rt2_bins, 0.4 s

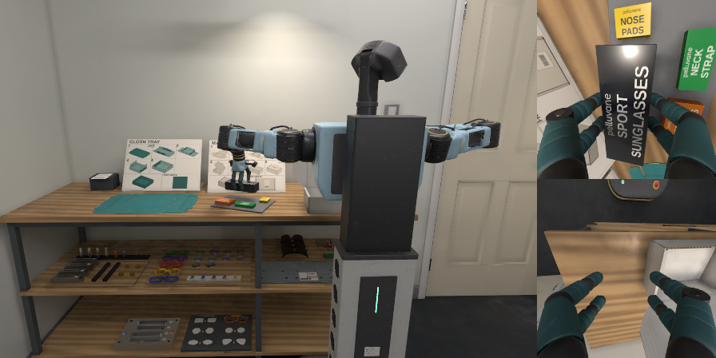R 432 -219 150, 17 18 -97, -3 98 17, 60, tips 18 -38 131, 19 38 131, -19 38 131, -19 -38 131. L 602 414 86, 19 -8 -98, -90 38 -21, 53, tips 18 35 131, 19 -34 131, -19 -34 131, -19 35 131. Base. Camera -988 344 514, 97 -4 -25, -4 -100 1

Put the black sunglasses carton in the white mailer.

0 128 128 128 128 128 128 117 128 128 128 128 128 128 128 128 128 128 128 128 94 68 143 128 128 142 168 128 128 128 128 128 128 128 128 128 128 128 128 128 128 128
